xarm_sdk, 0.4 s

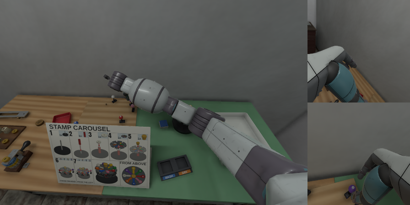R 832 -12 104, 16 13 -98, 62 -79 0, 23, tips 21 28 153, 22 88 155, 9 54 93. L 536 505 559, 54 -55 -64, -69 -72 5, 83, tips 21 14 152, 22 -126 154, 8 -54 93. Base. Head -13 45. Camera 178 -18 678, 69 -16 -71, -22 -97 0
right.set_servo_cartesian([831.6, -11.7, 104.0, -179.8, -12.2, 38.2])
right.set_gripper_position(163)
right.move_thumb(21.1, 27.9, 153.2)
right.move_index(22.3, 87.9, 154.9)
right.move_middle(8.8, 54.3, 93.2)
left.set_servo_cartesian([536.4, 504.7, 558.7, 175.9, -50.2, -40.4])
left.set_gripper_position(594)
left.move_thumb(21.4, 13.7, 151.9)
left.move_index(21.8, -125.5, 154.1)
left.move_middle(8.2, -54.2, 93.4)
base.move(0.0, 0.0, 0.0)
head.move(-12.9, 45.0)

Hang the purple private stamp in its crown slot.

right.set_servo_cartesian([834.1, -9.6, 86.8, -179.9, -12.0, 38.3])
right.set_gripper_position(116)
right.move_thumb(21.1, 32.9, 153.2)
right.move_index(22.3, 81.9, 154.9)
right.move_middle(8.0, 53.9, 93.1)
left.set_servo_cartesian([536.5, 504.4, 558.8, 175.9, -50.2, -40.5])
left.set_gripper_position(598)
left.move_thumb(21.3, 13.5, 151.9)
left.move_index(21.6, -129.5, 152.5)
left.move_middle(8.2, -54.2, 93.3)
base.move(0.1, 0.1, 0.0)
